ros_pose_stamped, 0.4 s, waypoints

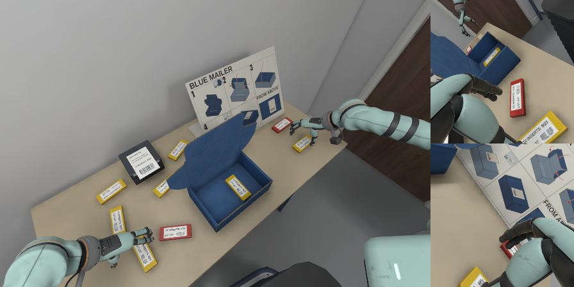R 514 -336 88, 0 1 -100, 92 38 0, 68, tips 13 -1 105, 18 79 105, 3 80 106. L 398 316 121, 0 0 -100, -22 98 0, 81, tips 13 10 103, 18 -89 104, 3 -90 105. Base. Camera 225 163 695, 54 -26 -80, -44 -90 -1
right_pose: {position: {x: 0.5140, y: -0.3355, z: 0.0877}, orientation: {x: -0.557, y: -0.831, z: -0.002, w: 0.004}}
right_gripper: {position: 0.0684}
right_thumb: {thumb_x: 0.0129, thumb_y: -0.0015, thumb_z: 0.1048}
right_index: {index_x: 0.0182, index_y: 0.0794, index_z: 0.1055}
right_middle: {middle_x: 0.0035, middle_y: 0.0797, middle_z: 0.1056}
left_pose: {position: {x: 0.3985, y: 0.3158, z: 0.1206}, orientation: {x: 0.109, y: -0.994, z: 0.000, w: 0.002}}
left_gripper: {position: 0.0806}
left_thumb: {thumb_x: 0.0127, thumb_y: 0.0104, thumb_z: 0.1033}
left_index: {index_x: 0.0178, index_y: -0.0890, index_z: 0.1043}
left_middle: {middle_x: 0.0034, middle_y: -0.0895, middle_z: 0.1052}
base: {forward: 0.0000, left: 0.0000, turn_left: 0.000}

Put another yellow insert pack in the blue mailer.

right_pose: {position: {x: 0.5222, y: -0.3775, z: 0.0750}, orientation: {x: -0.622, y: -0.783, z: 0.000, w: 0.002}}
right_gripper: {position: 0.0681}
right_thumb: {thumb_x: 0.0129, thumb_y: -0.0005, thumb_z: 0.1048}
right_index: {index_x: 0.0181, index_y: 0.0791, index_z: 0.1054}
right_middle: {middle_x: 0.0035, middle_y: 0.0790, middle_z: 0.1056}
left_pose: {position: {x: 0.3986, y: 0.3157, z: 0.1206}, orientation: {x: 0.109, y: -0.994, z: 0.000, w: 0.002}}
left_thumb: {thumb_x: 0.0127, thumb_y: 0.0103, thumb_z: 0.1033}
base: {forward: 0.0000, left: 0.0001, turn_left: 0.000}
